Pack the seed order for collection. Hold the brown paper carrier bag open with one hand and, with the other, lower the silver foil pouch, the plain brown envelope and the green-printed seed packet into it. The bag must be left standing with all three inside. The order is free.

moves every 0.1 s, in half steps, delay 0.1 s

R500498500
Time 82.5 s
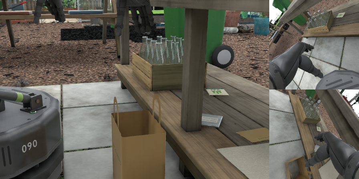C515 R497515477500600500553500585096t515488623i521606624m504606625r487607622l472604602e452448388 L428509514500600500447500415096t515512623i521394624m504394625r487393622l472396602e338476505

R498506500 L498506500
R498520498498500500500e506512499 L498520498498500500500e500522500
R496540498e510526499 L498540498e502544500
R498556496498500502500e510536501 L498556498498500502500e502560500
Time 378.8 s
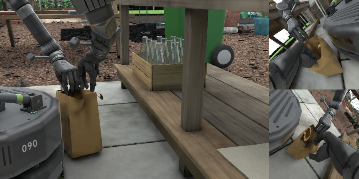C515 R460568504500600499439500580035t515522624i523572625m506572625r490540566l479539560e476487416 L435580534520594473443534575000t513460624i521454624m504453626r488453622l473451609e371480576

R502552496t500503500i500496500m500495500
R502540496t500504500i500496500m500495500
R502520498t500504500i500496500m500495500
R500506500t500504500i500496500m500495500
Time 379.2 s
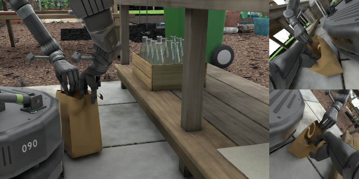C515 R461578502500600500440500580025t515526624i523567625m506566625r490540566l479539560e475489419 L435580534520594473444534575000t513460624i521454624m504453626r488453622l473451609e371480576

Rt500504500i500496500m500495500
R498498500t500504500i500496500m500495500
Rt500504500i500495500m500495500
Rt500504500i500495500m500495500
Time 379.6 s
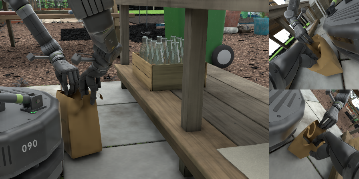C515 R461578503500600500440500580015t515531624i523562625m506560625r490540566l479539560e475489420 L435580534520594473443534575000t513460624i521454624m504453626r488453622l473451609e371480576

Rt500504500i500495500m500495500
Rt500504500i500495500m500495500
Rt500505500i500495500m500495500
Rt500505500i500495500m500495500
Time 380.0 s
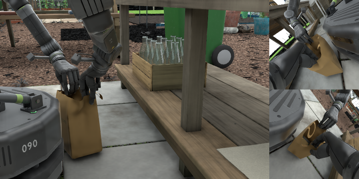C515 R461578503500600500440500580004t515536624i524556626m506554625r490540566l479539560e475489420 L435580534520594473443534575000t513460624i521454624m504453626r488453622l473451609e371480576

Rt500505500i500494500m500495500
Rt500505500i500494500m500495500
Rt500508499i500493498
Rt500507498i499496499m500496498
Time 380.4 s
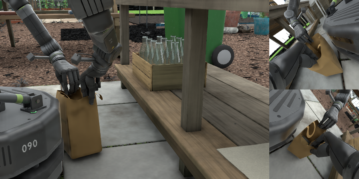C515 R461578503500600500440500580000t515537626i524551626m507550627r490540566l479539560e475489420 L435580534520594473443534575000t513460624i521454624m504453626r488453622l473451609e371480576

Rt501514495i498494498m499493496r500500498l500501498
Rt502519493i497492497m499491495r500500497l501500497
Rt502521493i497491497m498491495l501501497
Rr500500497l501501497
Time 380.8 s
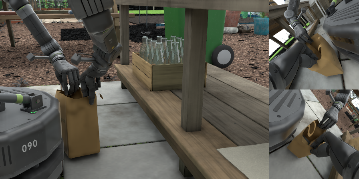C515 R461578503500600500439500580000t515536626i524549625m507550626r490540564l479539557e475489420 L435580534520594473444534575000t513460624i521454624m504453626r488453622l473450610e371480576

Rr500500497
Rl500500498
Rr500500497l500500498
Rl500500498 Lt503488496i499504499m500501499r500497500l499498500
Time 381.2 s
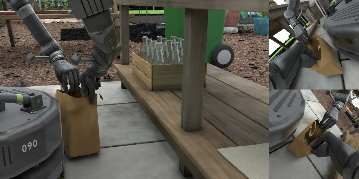C515 R461578503500600500439500580000t512537626i523548625m504551627r490540560l479540555e475489420 L435580534520594473444534575000t513460624i521454624m504453626r488453622l473450610e372480576

Rr500501497l500501498 Lt502502499i501488503m499487502r499488501l497488501
Rm501489494l500501498 L498496500t502518500i501477502m499480500r499478502l498476501
Lt502524501i501474501m500476500r500478500l500478500
Rr499501499l500501499 Lt501521501i499481499m500487498r501486499l501486499
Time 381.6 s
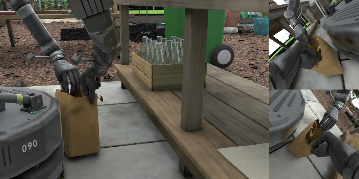C515 R461578503500600500440500580000t512537625i523548625m506552627r491541557l479541552e475489420 L435580534520594473443534575015t515468624i522438627m504438626r487437623l471433611e371480576

Rl500501499 Li499490499m500489499r501491498l501492499
Rr499501499 Lt500505500r500494499l501495499
Rr500501499
hold
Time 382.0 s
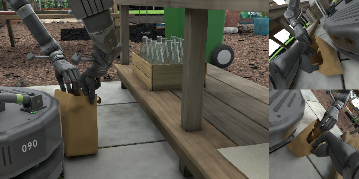C515 R461578503500600500440500580000t513537626i523548625m508552627r490542556l478542551e475489420 L435580534520594473443534575044t515483624i521424626m504424625r487424621l473422609e371480576

hold
Le496504496
L500496500
Lt500501499
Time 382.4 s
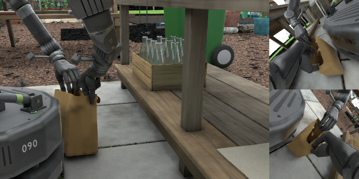C515 R461578503500600500440500580000t513537626i523548625m508552627r490543556l478542551e475489420 L435580534520594473443534575045t515483625i521424626m504423625r487423621l473421609e371480576

hold
L498482500
L496460504
L491434513t500500501
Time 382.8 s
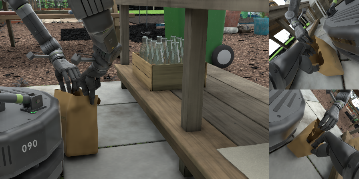C515 R461578503500600500440500580000t512537625i523547625m508552627r490543556l478542551e475489420 L435578534520594473444534575045t515484624i521424626m504423625r487423621l473421609e370479576

L484414520t500499501
R507496491500504500500 L474410533
R517490476500508500500m497488494 L459420549
R535490454500512500500 L452436560t500499500
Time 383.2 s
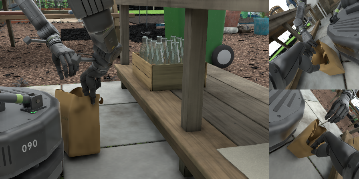C515 R462578502500600500441500581000t510538625i523546624m508552627r490543556l478542551e475489419 L431562539521594473443534575045t515483624i521424626m504423625r487423621l473421609e365467587

R553492434500516500500e515460454 L454446557
R568496422500518500500 L463458546
R575498415500518500500 L470466538
R577498413500518498500 L479478525
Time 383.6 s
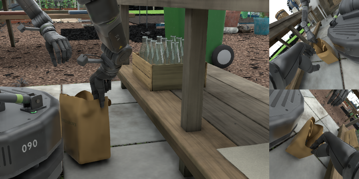C515 R473577488499600500450500587000t510537625i522545624m506551626r490543556l478542551e478481411 L423552550521594473443534575044t515483624i521424626m504423625r487423621l473421609e355456594

R577498413500518498500
R575498411500518500500 L498496502
R574498409500516500500
R564500406500514500500
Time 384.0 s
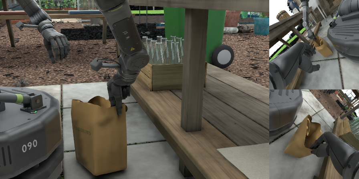C515 R488577471500600500461500592000t511537625i523545624m506551626r490543556l478542551e480472403 L421550553521594473444534575044t515483624i521424626m504423625r487423621l473421609e353453596

R555500401500512500500
R549498394500510500500
R547498394500508498500
R545498396498508498500
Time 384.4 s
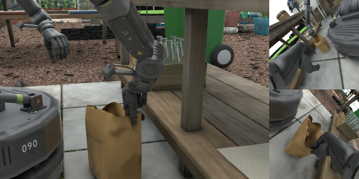C515 R499577450500600501469499595000t511537625i523545624m506550626r490543556l478542551e474470397 L421550553520594473443534575044t515483624i521424626m504423625r487423621l473421609e353453596

R542498405498508500500
R537502417500506500500
R531510434500504500500
R521520453
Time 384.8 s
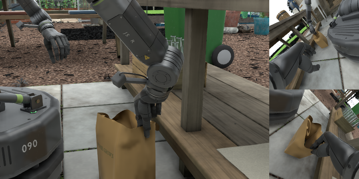C515 R507577432500600501473499596000t511536626i522545624m506550626r490543556l478542551e471470396 L421550553520594473443534575044t515483624i521424626m504423625r487423621l473421609e353453596

R513526472498502500500
R505524487
R502512496
L498498500
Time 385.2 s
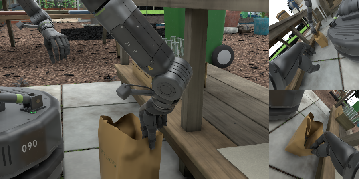C515 R509582427499600500474500597000t511537626i522545624m506550626r490543556l478542551e472474401 L421550553520594473443534575044t515483624i521424626m504423625r487423621l473421609e353453596

R500498500500500498500
hold
hold
hold
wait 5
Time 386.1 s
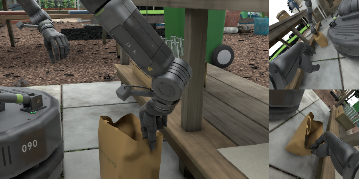C515 R510583427500600500474500597000t511537626i522545624m506550626r490543556l478542551e472475401 L421550553520594473443534575044t515483624i521424626m504423625r487423621l473421609e353453596

hold
R502482502500506500500e503484488
R506468503500512500500
R519466504500516500500
R529476507500518500500
R531496511500514500500
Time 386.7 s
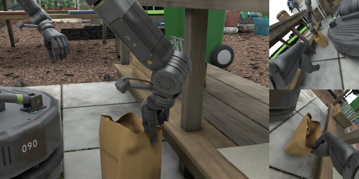C515 R511578427500600500481500598000t511537625i522545624m506550626r490543556l478542551e471471398 L421550553520594473443534575044t515483624i521424626m504423625r487423621l473421609e353453596

R523512509
R511524507500494500500
R500524504500488500500
R496514502500490500500
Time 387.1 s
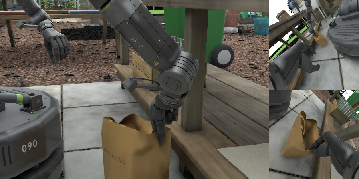C515 R516580429500600500485500599000t511537625i522544624m506550626r490543556l478542551e474474401 L421550553520594473443534575044t515483624i521424626m504423625r487423621l473421609e353453596

R498504500
hold
hold
R498498500
